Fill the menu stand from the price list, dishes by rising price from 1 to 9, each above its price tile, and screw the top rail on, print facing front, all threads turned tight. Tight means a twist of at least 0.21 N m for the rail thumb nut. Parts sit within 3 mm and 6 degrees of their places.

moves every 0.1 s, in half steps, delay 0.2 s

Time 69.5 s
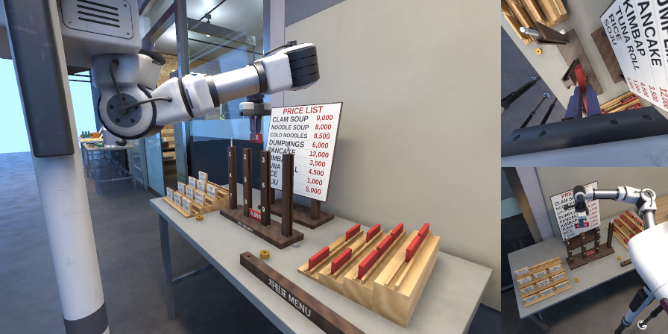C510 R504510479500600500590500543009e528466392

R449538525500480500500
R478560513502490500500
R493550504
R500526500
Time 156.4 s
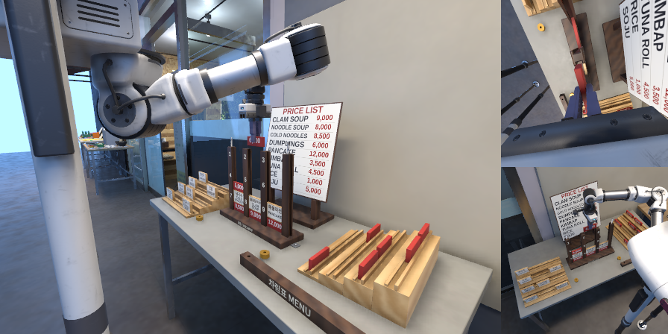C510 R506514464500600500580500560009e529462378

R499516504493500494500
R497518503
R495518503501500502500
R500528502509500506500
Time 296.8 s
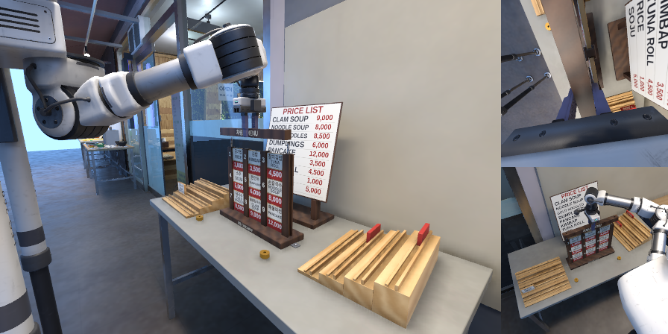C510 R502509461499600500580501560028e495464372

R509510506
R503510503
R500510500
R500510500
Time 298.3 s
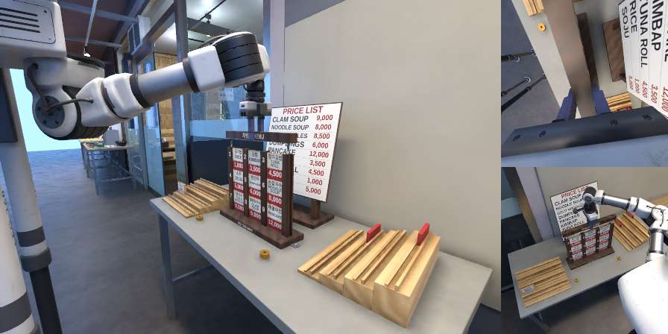C510 R507512464500600500580500560028e495466376

R497498503
hold
R495498503
R496498501
R496498499
hold
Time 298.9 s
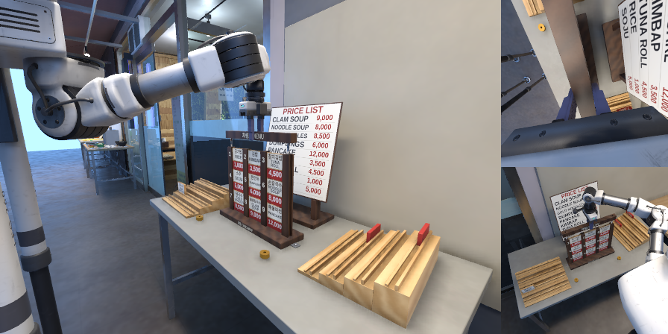C510 R506512464500600500580500560028e495466376

R498498500
R500498498
hold
R502498500
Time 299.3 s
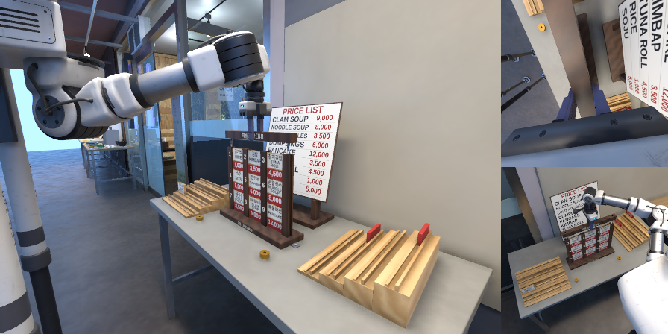C510 R506512464500600500580500560028e495466376

R501500502
R499502504
hold
hold
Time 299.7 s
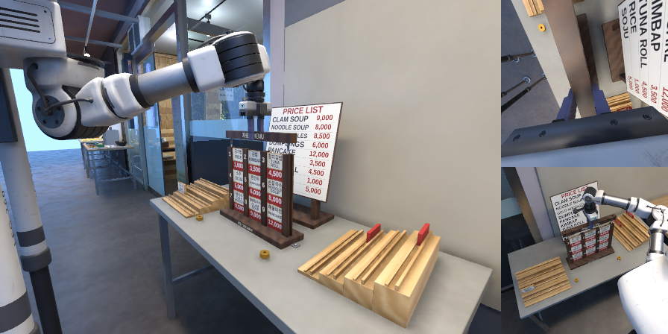C510 R506512464500600500580500560028e495466376

hold
R500510500
R500520500
R500530500
R500532502
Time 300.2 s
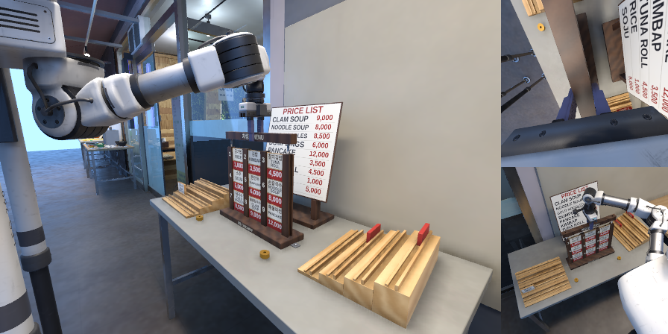C510 R506514464500600500580500560028e496466376

R500530500
R500526500
hold
R498504500
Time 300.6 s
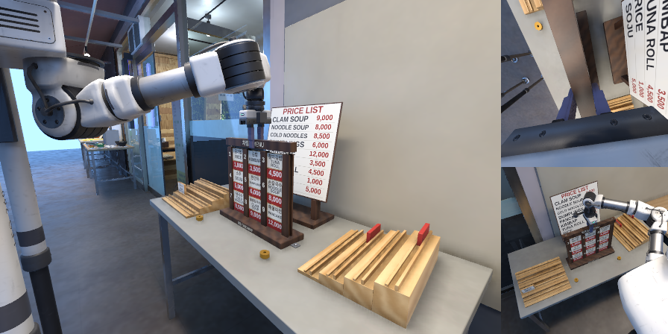C510 R506520464500600500580500560028e496469375

hold
R500502500
hold
R500502502500500500520
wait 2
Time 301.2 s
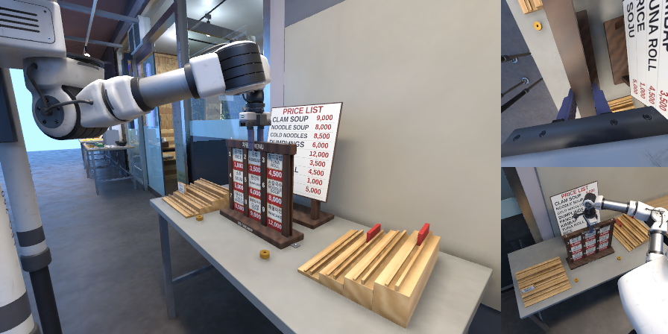C510 R506521464500600500580500560028e496470375

R500502500
hold
hold
hold
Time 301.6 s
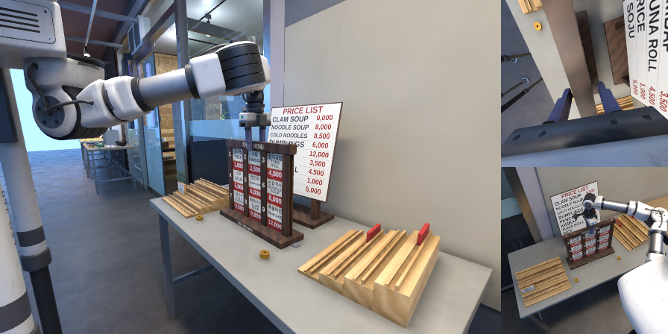C510 R506521465500600500580500560048e497470375

hold
R500484500
R500466498
R497434493500498500500
R494416482500494500500
R484438447500480500500
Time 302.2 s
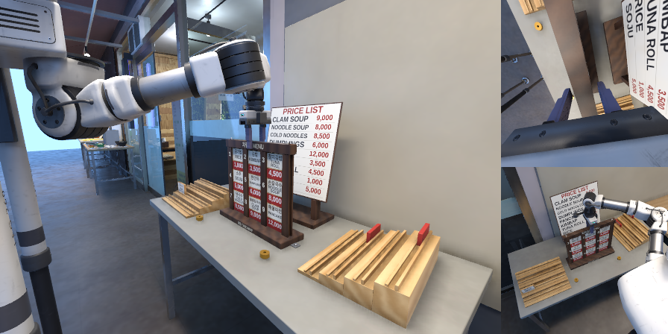C510 R506518464500600500580500560048e496469375

R474484410500466500500
R471530386498458501500
R474556383498456501500
R481570387498456501500
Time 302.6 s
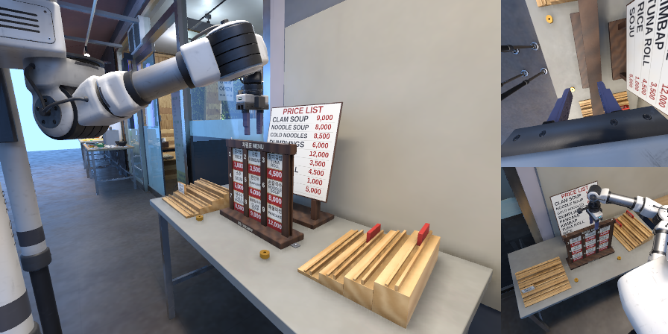C510 R503507455500600501572499570048e494464366

R489576389500452500500
R505580392500450500500
R520584398498448500500
R537590412498448501500
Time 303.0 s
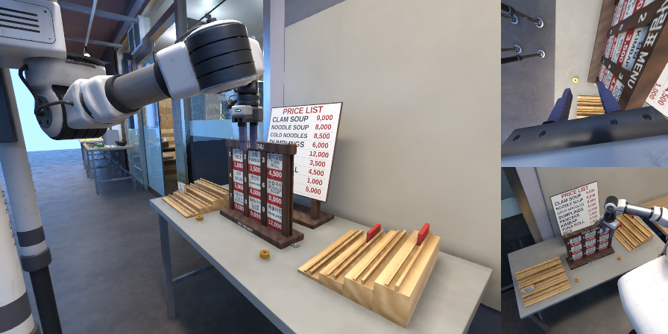C510 R500519432500600500547499588048e490474343

R547598429498450500500
R545610447500460500500
R536620461498470500500
R525626473498480500500
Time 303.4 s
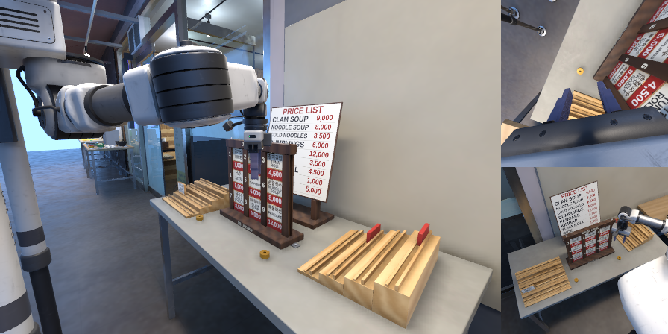C510 R506537414500600501513499599048e483487328

R517628481500486500500e487566493
R509622490500492500500e488568497
R505610495
R502582499
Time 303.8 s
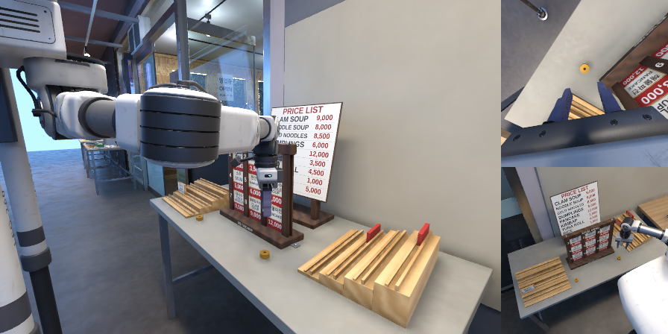C510 R512562408499600500496500600048e480499324

R500552498500500498500
R500524500
hold
hold
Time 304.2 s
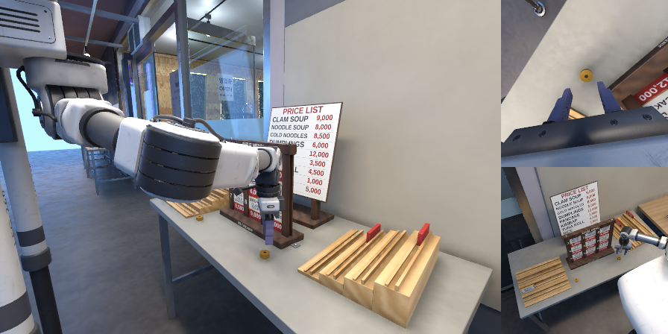C510 R512580408500600500495500600048e479508325

hold
hold
hold
R500498500
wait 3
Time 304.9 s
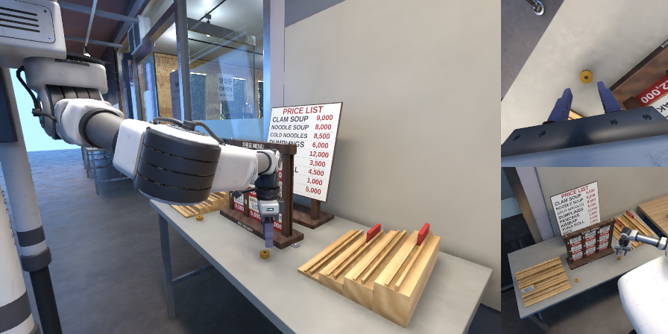C510 R512581408500600500495500600048e479509325

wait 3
R495512503
R492526506
R488546509
R490556508
R493552504
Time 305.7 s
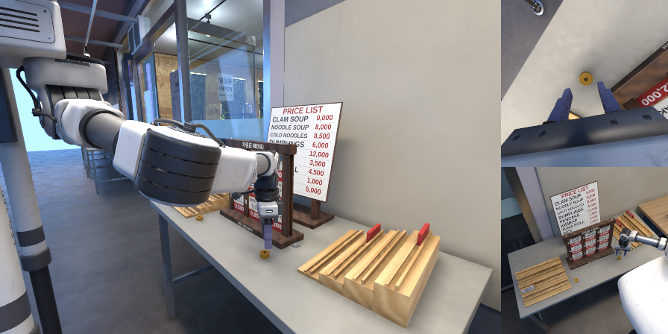C510 R511583408500600500495500600048e479510325

R498538501e497522505
R500522500e497516503
hold
hold
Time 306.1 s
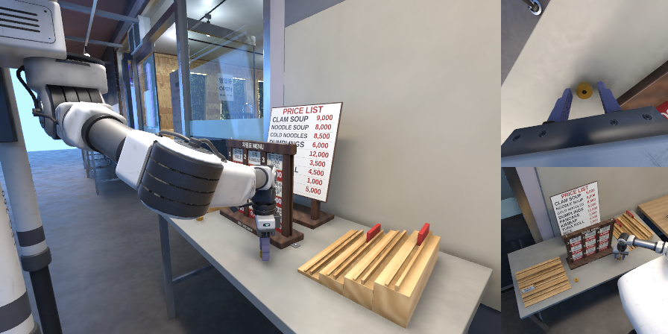C510 R510592409500600500495500600048e478514327

hold
R500498500500500500460
R500498500500500500460
R500500500500500500460
R500500500500500500460
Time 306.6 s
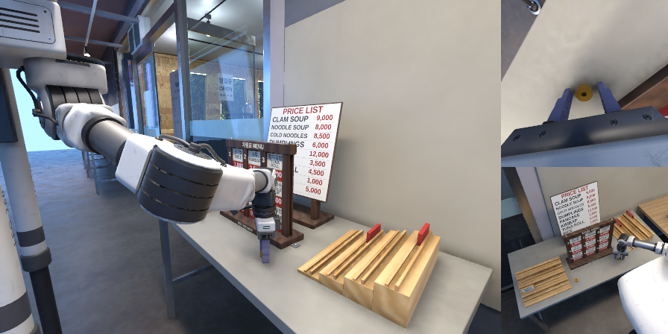C510 R510594410500600500495500600048e478515327

hold
hold
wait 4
R500484500
R500462500
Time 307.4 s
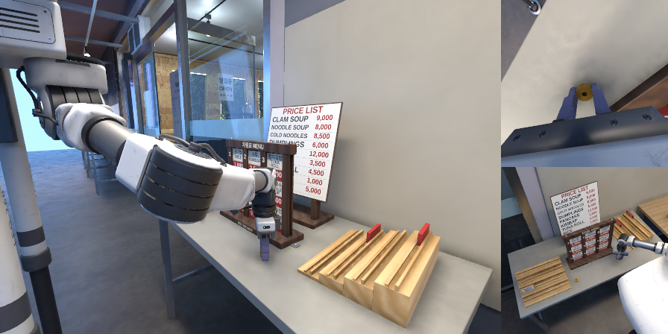C510 R510594410500600500495500600027e478515327

R500424500
R500394500e505454489
R500370502
R498362501
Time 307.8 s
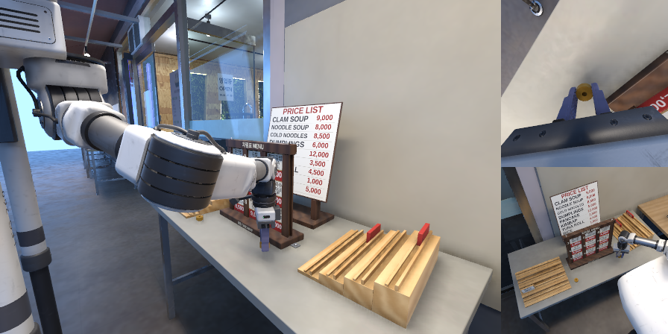C510 R510583409500600500495500600027e479511326

R500358502
R500358500e508434502
R500358502
R501360504500498502500
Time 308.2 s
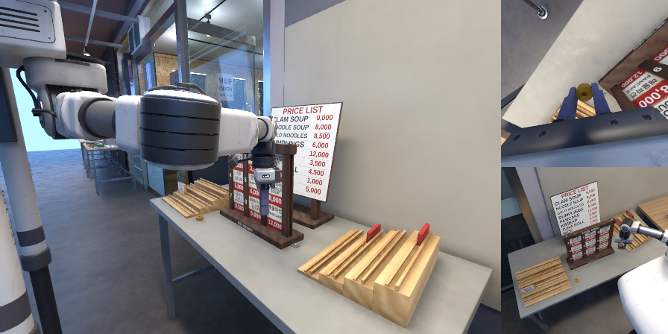C510 R510556410500600500495500600027e480498324

R508362510500494500500
R520364521500488500500e511400531
R540376540500476500500e521404552
R558390561500464500500e527406576
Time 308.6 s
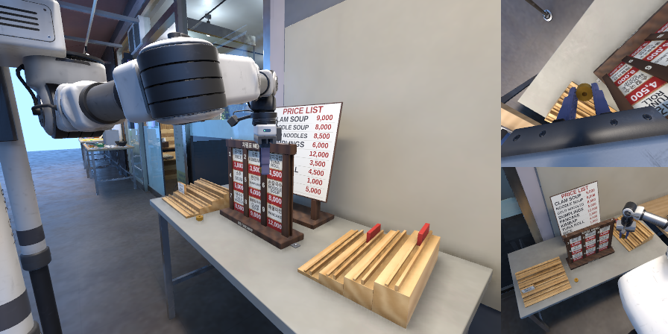C510 R511528410500600500492500600027e482484326

R576420579500454500500e536432594
R588448588500448500500e542460610
R592476591500444498500
R589494586500446498500
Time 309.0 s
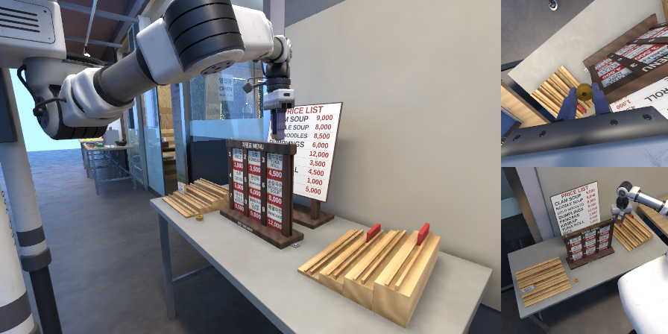C510 R523508423499600500467500594027e486466340

R569504567500460498500
R545506543500474498500
R523506518
R507504504500496498500
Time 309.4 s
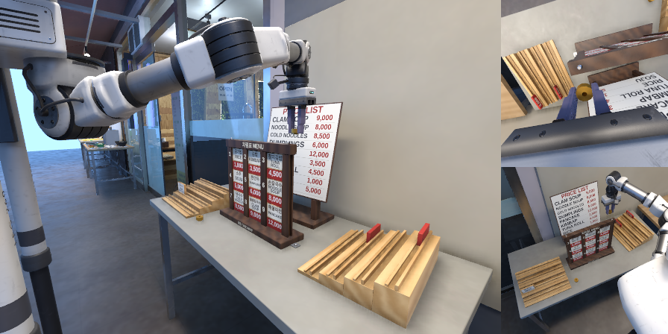C510 R538506439499600500438499579027e494466362

hold
R500502500
hold
hold
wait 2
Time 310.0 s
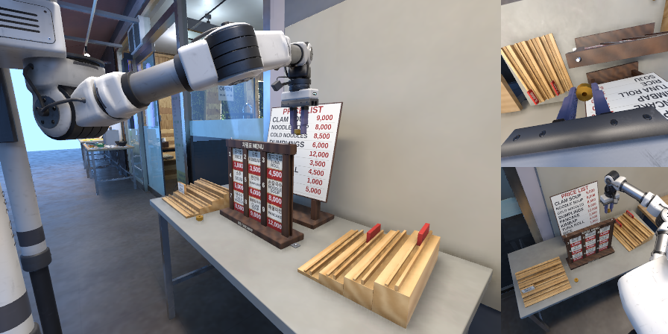C510 R540507440500600500436500576027e495466365

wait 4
R488502489
R474502478
R457500463
R452500460
R462508469
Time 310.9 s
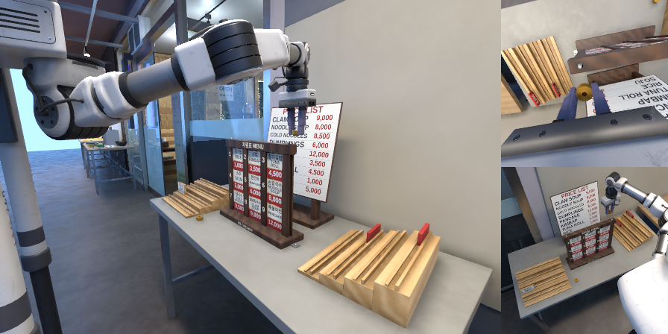C510 R537507437500600500436500577027e494466361

R479518483
R491520494
R498516500
R500512500
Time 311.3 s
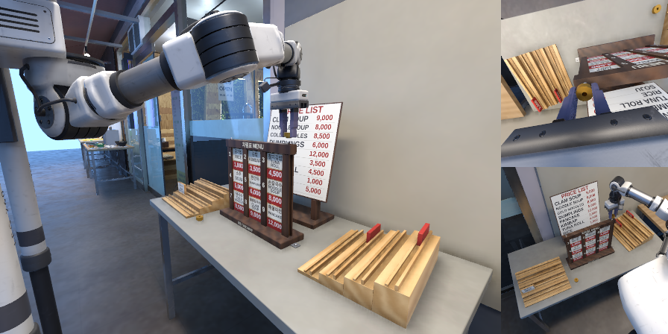C510 R530508432500600500436500577027e492467352

R500512500500508500500
R500508500500548500500
R500504498500592502500
R500500500500620502500
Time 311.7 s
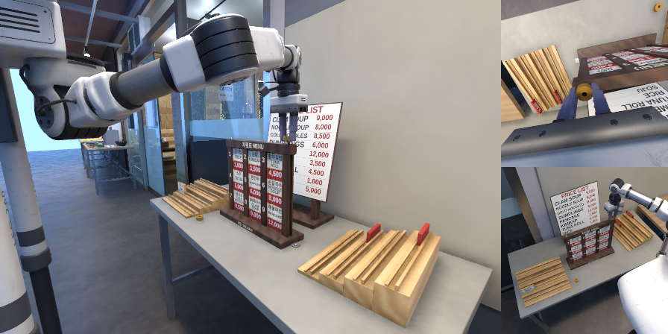C510 R530511432500600501439500579027e492468352

R499500498502626500500
R499500498502626500500
R499500498501626502500
R499500498501626502500
